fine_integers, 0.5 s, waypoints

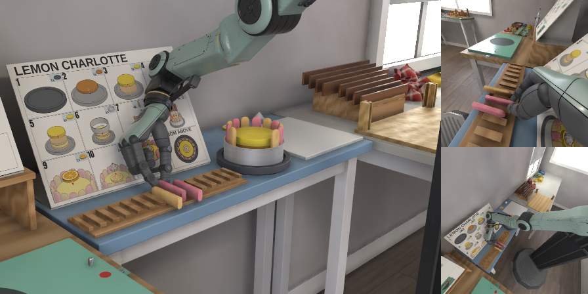R 405 -370 34, -23 42 -88, 90 43 -3, 0, tips 19 44 149, 22 69 150, 8 53 86, -13 48 77. Base. Camera 590 749 486, -26 -91 -32, -96 27 2
40509,-36983,3403,-14472,-22619,-3253,0,1942,4387,14865,2164,6947,14998,756,5278,8624,-1332,4824,7673,0,0,0

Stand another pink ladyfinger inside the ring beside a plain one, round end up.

40512,-37018,5469,-14472,-22621,-3253,56,2024,5345,14583,2337,5987,14656,833,5289,7856,-1330,4927,7087,18,4,0
